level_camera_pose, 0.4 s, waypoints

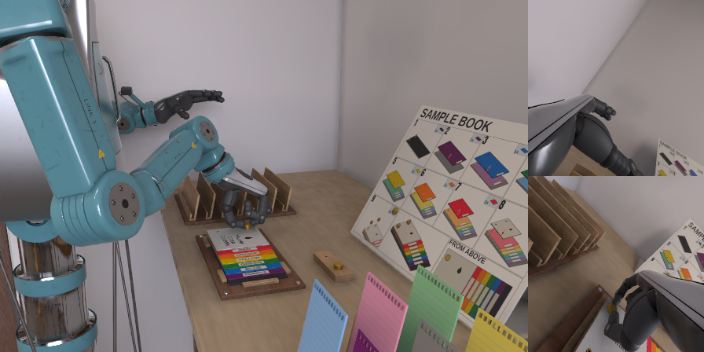R -33 356 936, 1 100 0, 94 -1 34, 3, tips 17 34 106, 21 59 108, 7 45 62. L -154 143 1241, 75 6 -66, -63 34 -69, 96, tips 15 12 123, 21 -106 124, 4 -106 125. Base. Camera 384, 0 25 97, 100 1 0
R492589484501600500594499534003t500500500i500500500m500500500 L461536560575506434437534431096t500500500i500500500m500500500 B500500500

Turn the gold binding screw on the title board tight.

R491589484500600500594499534010t500494501i501505500
